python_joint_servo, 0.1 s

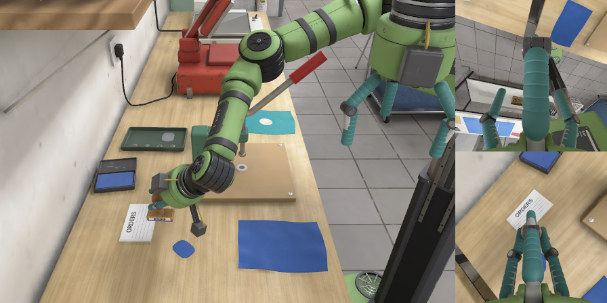R joints 70 34 -101 60 43 -84 104, 572 -434 105, 11 -72 -68, -90 -36 23, 29. L joints 113 9 -92 73 112 -98 65, 487 -6 431, 0 0 -100, 0 -100 0, 102. Torso joints 893. Camera 914 136 694, -58 -58 -58, -71 71 0
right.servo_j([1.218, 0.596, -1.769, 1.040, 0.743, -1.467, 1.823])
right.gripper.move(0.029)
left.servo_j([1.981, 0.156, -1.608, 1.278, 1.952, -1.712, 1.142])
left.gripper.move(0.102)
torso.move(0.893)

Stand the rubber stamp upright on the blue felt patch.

right.servo_j([1.204, 0.442, -1.770, 0.929, 0.798, -1.551, 1.907])
right.gripper.move(0.000)
